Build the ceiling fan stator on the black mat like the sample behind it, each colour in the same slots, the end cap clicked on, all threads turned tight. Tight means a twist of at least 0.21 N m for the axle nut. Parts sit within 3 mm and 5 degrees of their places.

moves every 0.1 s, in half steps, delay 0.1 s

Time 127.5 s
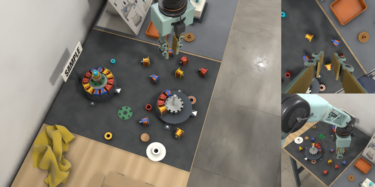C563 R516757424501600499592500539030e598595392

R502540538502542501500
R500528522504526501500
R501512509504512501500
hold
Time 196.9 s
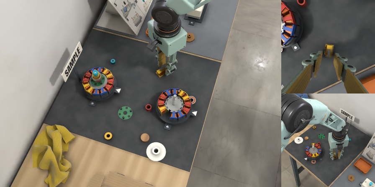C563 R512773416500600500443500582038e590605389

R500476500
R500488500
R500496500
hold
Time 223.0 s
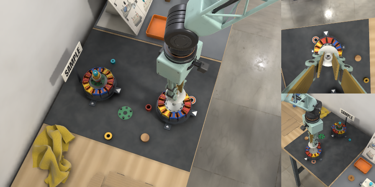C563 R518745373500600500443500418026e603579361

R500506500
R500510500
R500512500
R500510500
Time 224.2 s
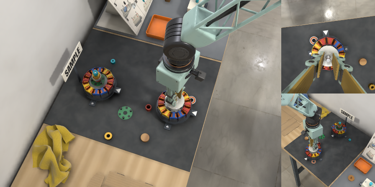C563 R518758374500600500443500418026e597586362

R500532500
R500526500
R501516498
R500512500
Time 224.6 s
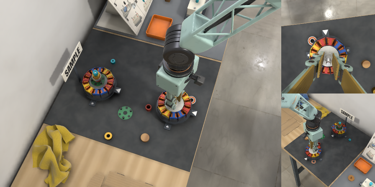C563 R518764374500600500443500418026e594590362

hold
hold
R500502500500500500510
R500502500500500500508
hold
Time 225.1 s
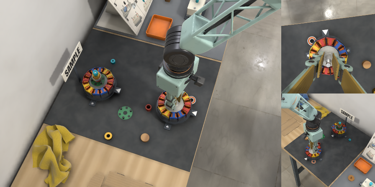C563 R518765374500600500443500418026e593590362

hold
hold
hold
R500492500
R500480500
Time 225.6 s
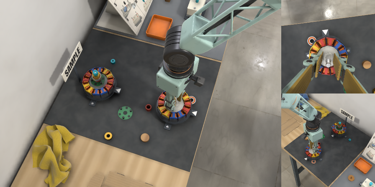C563 R518765374500600500443500418034e593590362

R500460500
R500444500
R501434498
R500438500
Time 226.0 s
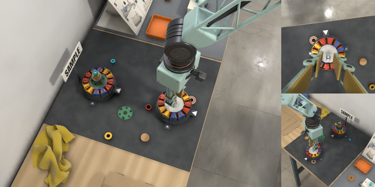C563 R518756374500600500443500418034e597586362

R498452499
R494468500
R477486497501502498500
R458498496500506500500
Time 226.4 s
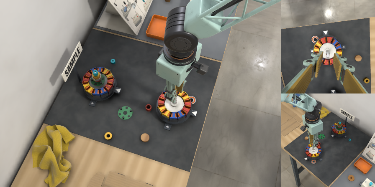C563 R517746373500600500443500418034e602580361

R431506494500510500500
R412512493500510500500
R397530489500512500500
R390550489499514502500
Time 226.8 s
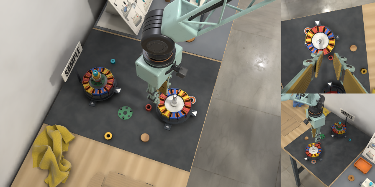C563 R501748372501600500438501422034e595588360

R392568489501512503500
R400580490500510504500
R420580490500510506500
R444570495500508506500
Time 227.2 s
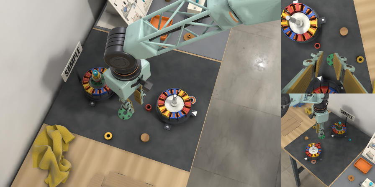C563 R482760370503600500432502427034e578612359

R468548498
R485530500
hold
hold
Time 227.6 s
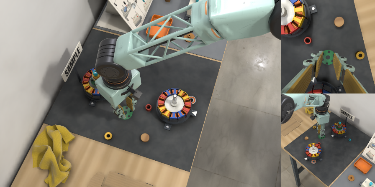C563 R473771369502600500429501429034e572625359

R502500501
R500500500
R500500500501500503525
R500502500
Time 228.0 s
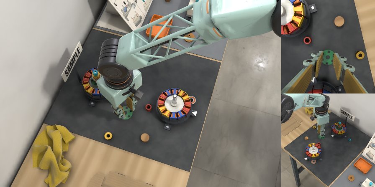C563 R473771369500600500429500429034e572623359

R501504498500500500500
R498506499
R500506500
R500510500
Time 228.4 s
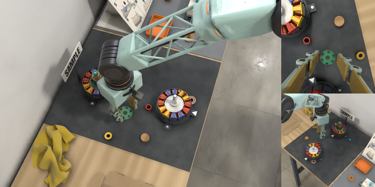C563 R473772369500600500429500429059e572623358

R500516500
R500516500
R500514500
R500510500
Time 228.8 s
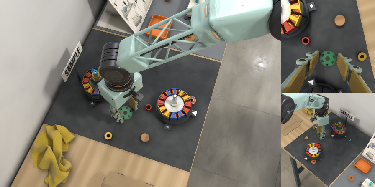C563 R473775369500600500429500429059e571625358

R500508500
hold
hold
hold
R500500500500500500477
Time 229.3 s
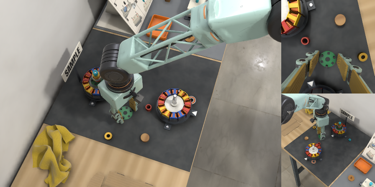C563 R473776369500600500429500429059e571626359

hold
hold
hold
hold
hold
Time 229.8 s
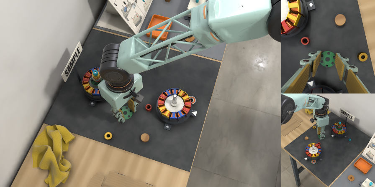C563 R473776369500600500429500429045e571626358

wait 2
R500490500
R502478501500502500500
R511458500500508500500
R522440500500516500500
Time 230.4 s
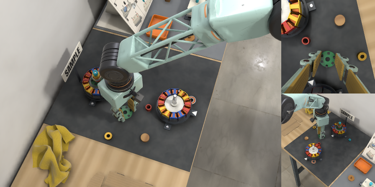C563 R474774369500600500429500430045e572624358

R540418501500530500500
R563410504499546497500
R587412504500560496500
R599422505498572495500
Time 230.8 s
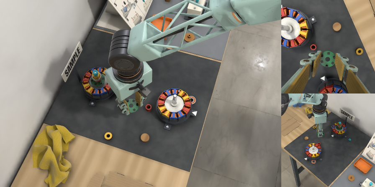C563 R480761369498600500418498443045e581607358

R605442506498576495500
R605464506499576493500
R594484503499568493500
R578494503499558493500
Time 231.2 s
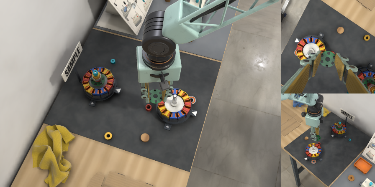C563 R504746370497600500400497500045e597586359

R553500502499540493500
R532502502499524493500
R515500500
hold
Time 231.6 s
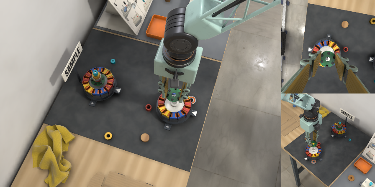C563 R517745371499600500405499532045e603579359

R500502500501500498500
hold
hold
R500504500
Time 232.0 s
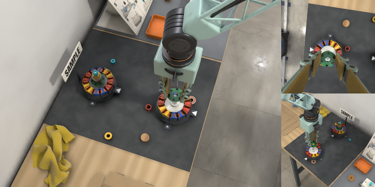C563 R517745371501600500406501533045e602580359

R500508500
R500510500
R502510501
R500516500
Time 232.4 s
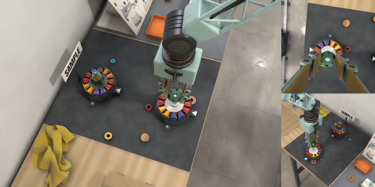C563 R517746371501600500406501533045e601580359

R500524500
R500530500
R499532502
R499534502
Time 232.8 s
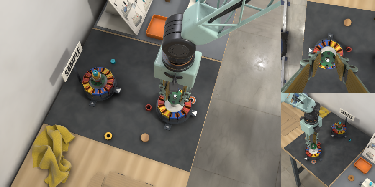C563 R517751371501600500406501533045e599583360

R500534500
R500532500501500503500
R500528500
R500520500
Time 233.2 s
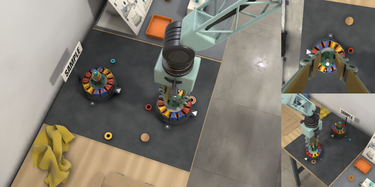C563 R517758371500600500406500533045e596587360

R500510500
hold
hold
R500502500500500500513
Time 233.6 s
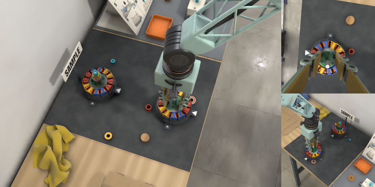C563 R517761371500600500406499533045e595588360

hold
hold
hold
hold
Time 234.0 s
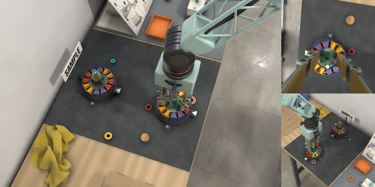C563 R517761371500600500406499533058e595588360

hold
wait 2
R500488500500502500477
R500474500
R503452499
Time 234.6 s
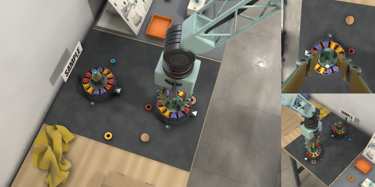C563 R517760371499600500406499534058e595588360

R500440500
R491442501499510497500
R477458504499524497500
R457480506499544497500
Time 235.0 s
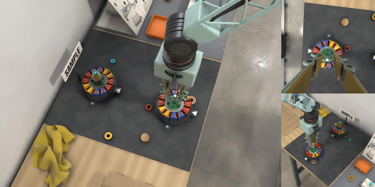C563 R516748371499600500408499539035e600581359

R442494509501562498500
R429514510500574500500
R425530511500576500500
R435552511499566502500
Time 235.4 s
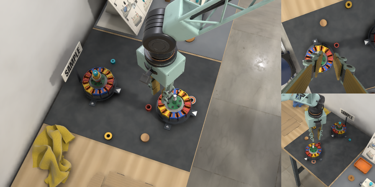C563 R503747373501600500436501577035e595587360

R450576506501552503500
R471586503500532504500
R487582501500514504500
R497560503
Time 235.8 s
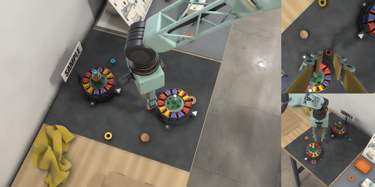C563 R494761374502600500463501593035e584603362

R500536500
R500516500
R500506500501500503500
R500502500
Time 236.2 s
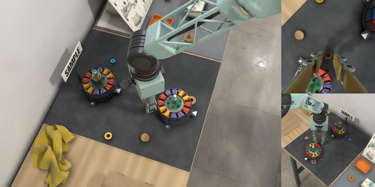C563 R494770374501600500465500594035e581607362

hold
R500500500500502500500
R500508500500514500500
R502516501500524500500
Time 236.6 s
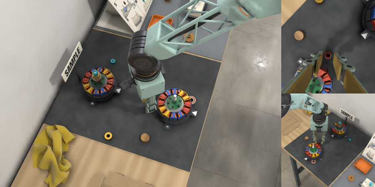C563 R494770374500600500467500594035e581607362

R502522501500524500500
R502520501500516500500
R500514500500508500500
R500508500
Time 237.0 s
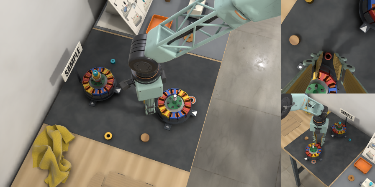C563 R494774374501600500481500598035e580609362

R500504500
R500502500
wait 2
R500500500500500500476
hold
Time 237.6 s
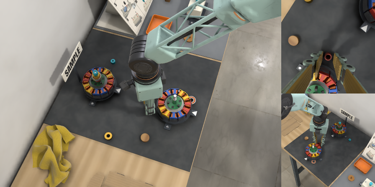C563 R494775374500600500482500598035e580610362

hold
hold
hold
hold
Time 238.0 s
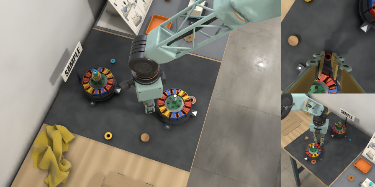C563 R494775374500600500482500598021e580610362

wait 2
R500488500
R500474500
R500450500
R500432500
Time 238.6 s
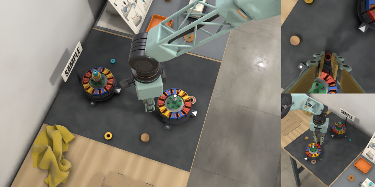C563 R494771374500600500482500598021e581608362

R509414499
R520406499
R546412499
R568428497
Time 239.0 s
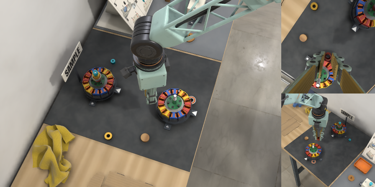C563 R497753374499600500482500598021e588597361

R584452495
R588474496
R570492498
R542498497
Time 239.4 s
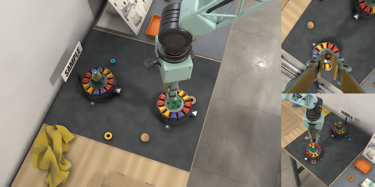C563 R515744374498600500482499598021e601581360

R518502499
hold
R500502500
hold
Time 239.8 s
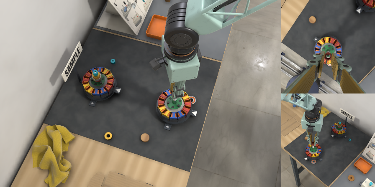C563 R518743374500600500482500598021e604578361

hold
R501506498
R501510498
R500512500
R500512500
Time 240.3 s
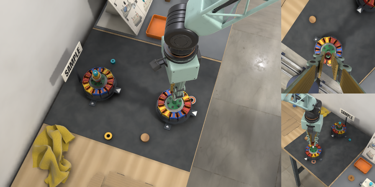C563 R518745373501600500482500598021e603579361

R500516500
R500522500
R500528500
R500532500501500503500
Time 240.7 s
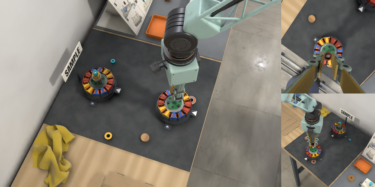C563 R518748373501600500482500598021e601581361

R500534500
R502534501
R500530500
R500526500
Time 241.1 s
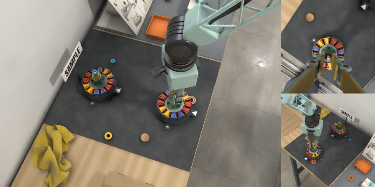C563 R518755373500600500482500598021e598584361

R500516500
R500512500
hold
hold
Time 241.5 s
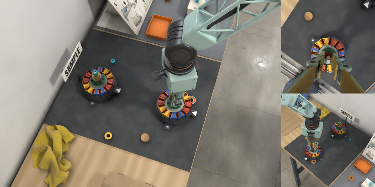C563 R518759373500600500482500598021e596587361

R500502500498500499512
hold
R500502500500500500500
hold
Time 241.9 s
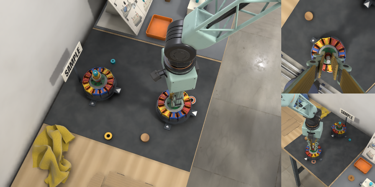C563 R518759373500600500482500598022e596587362

hold
hold
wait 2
R500490500500500500513
R500478500
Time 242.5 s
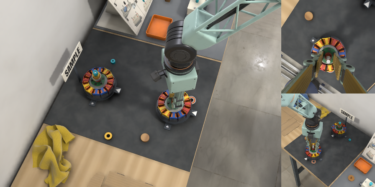C563 R518760373500600500482500598033e596587362

R500456500
R502444501
R507448503500498500500
R514464508501496498500
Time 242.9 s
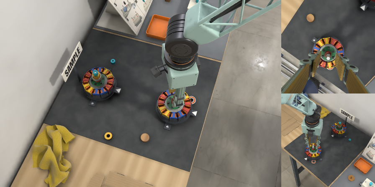C563 R518751373499600500482500598047e600582361

R536484519501490498500
R558498527498486499500
R571518533498482499500
R571538533501482498500
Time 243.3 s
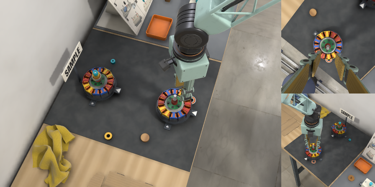C563 R526747377499600500475500597046e606576363

R553562523501486498500
R531578514501492498500
R512584507
R504574500
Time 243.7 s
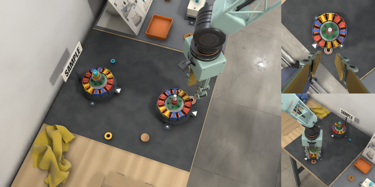C563 R537759382499600500465500594046e605578368

R501552498
R500532500
R500512500
hold
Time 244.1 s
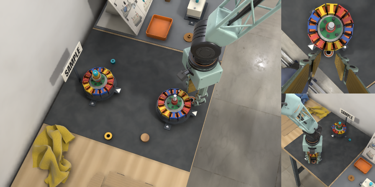C563 R538771382500600500465500594046e598586369

hold
hold
R502508501
R502518501
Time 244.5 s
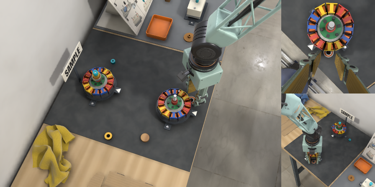C563 R538772382500600500465500594046e598586369

R502524501
R500524500
R500516500
R500510500
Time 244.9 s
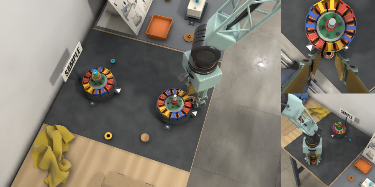C563 R538776382500600500465500594047e596589370

hold
R500502500
hold
hold
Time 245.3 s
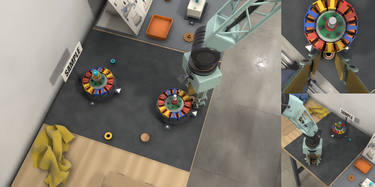C563 R538777382500600500465500594046e595590370

R500500500500500500477
hold
hold
hold
hold
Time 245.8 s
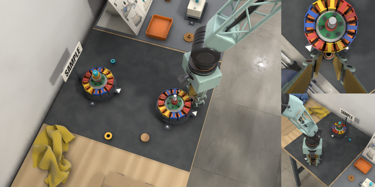C563 R538777382500600500465500594034e595590370

hold
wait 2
R504500501
R507500503
R512498507
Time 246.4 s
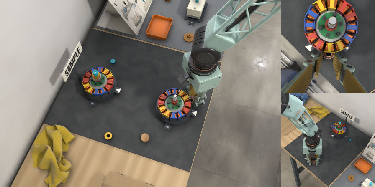C563 R538777383500600500465500594034e595590370

R513498510
R512498507
R509496506
R506488502
